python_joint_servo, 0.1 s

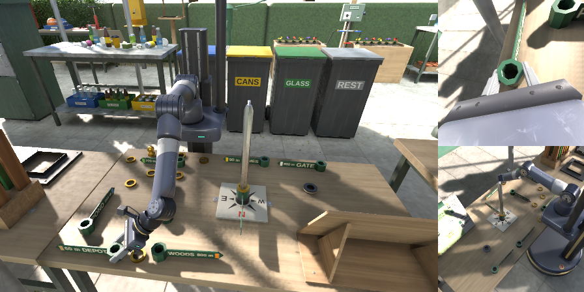R joints -6 88 39 117 -54 111, 744 -93 23, 32 -69 -65, -91 -42 0, 48. Torso joints 439. Base. Camera 1164 308 729, -84 -11 -54, -13 99 0
arm.servo_j([-0.098, 1.541, 0.673, 2.043, -0.938, 1.938])
arm.gripper.move(0.048)
torso.move(0.439)
base.move(0.000, 0.000, 0.000)

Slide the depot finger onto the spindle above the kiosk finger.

arm.servo_j([-0.098, 1.518, 0.693, 2.044, -0.939, 1.936])
arm.gripper.move(0.035)
